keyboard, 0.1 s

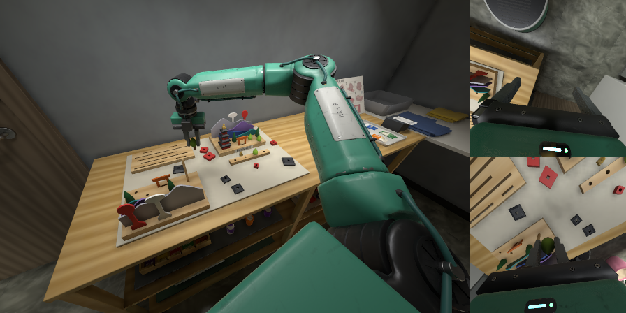R -163 353 519, 0 100 1, 100 0 3, 26. L -513 312 20, 0 100 0, -82 0 -57, 110. Base. Head -34 39. Camera 567, 0 63 78, 100 0 0

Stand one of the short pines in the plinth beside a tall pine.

R> a21 f1 s12 x12
